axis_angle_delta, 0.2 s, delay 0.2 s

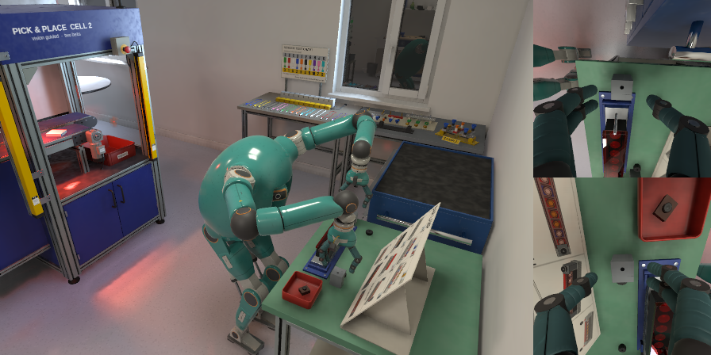R 520 -299 88, 1 1 -100, -100 -2 -1, 69, tips 0 -44 145, 12 42 147, -12 42 146. L 442 85 100, 1 0 -100, 100 2 1, 68, tips 0 43 146, 12 -42 146, -12 -42 146. Base. Camera 773 -1204 874, -45 77 -46, 86 51 1

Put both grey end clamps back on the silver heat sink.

right position: 0.0 -0.1 0.0; gripper: 6.9; thumb: 0.0 0.0 0.0; index: 0.0 0.0 0.0; middle: 0.0 0.0 0.0
left position: 0.0 0.3 -1.4; rotation: 0.95 0.31 -0.02 0.3; gripper: 6.9; thumb: 0.0 0.1 0.0; index: 0.0 0.0 0.0; middle: 0.0 0.0 0.0
base: 0.0 0.0 0.0
